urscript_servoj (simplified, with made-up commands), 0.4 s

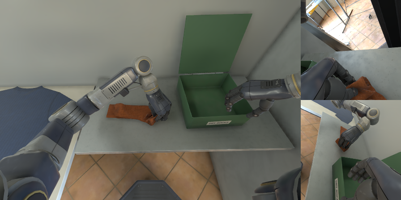R joints 85 70 -54 111 107 -100 -34, 348 -296 180, 0 0 -100, 47 88 0, 46, tips 15 17 125, 21 77 125, 4 77 125, -12 78 122, -27 80 110. L joints 10 62 -62 76 89 -100 -76, 404 -29 43, 3 2 -100, 74 67 4, 2, tips 15 -36 125, 21 -53 126, 4 -53 126, -13 -47 121, -28 -49 109. Torso joints 548. Base. Head 0 52. Camera 109 -2 543, 62 0 -78, 0 -100 0
right: servoj([1.4751, 1.2262, -0.9486, 1.9405, 1.8599, -1.7442, -0.5856])
right: rq_move(133)
right: set_thumb([0.015, 0.017, 0.125])
right: set_index([0.021, 0.077, 0.125])
right: set_middle([0.004, 0.077, 0.125])
right: set_ring([-0.012, 0.078, 0.122])
right: set_little([-0.027, 0.080, 0.110])
left: servoj([0.1687, 1.0773, -1.0800, 1.3259, 1.5550, -1.7454, -1.3232])
left: rq_move(249)
left: set_thumb([0.015, -0.036, 0.125])
left: set_index([0.021, -0.053, 0.126])
left: set_middle([0.004, -0.053, 0.126])
left: set_ring([-0.013, -0.047, 0.121])
left: set_little([-0.028, -0.049, 0.109])
set_torso([0.548])
set_base([0.000, 0.000, 0.0000])
set_head([0.0013, 0.9001])

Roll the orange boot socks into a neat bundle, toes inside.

right: rq_move(132)
right: set_thumb([0.015, 0.016, 0.125])
right: set_middle([0.004, 0.078, 0.126])
left: servoj([0.2063, 1.0150, -0.9683, 1.1681, 1.7218, -1.7976, -1.4575])
left: rq_move(255)
left: set_thumb([0.019, -0.072, 0.107])
left: set_index([0.019, -0.030, 0.116])
left: set_middle([0.005, -0.042, 0.120])
set_base([0.000, 0.000, 0.0003])
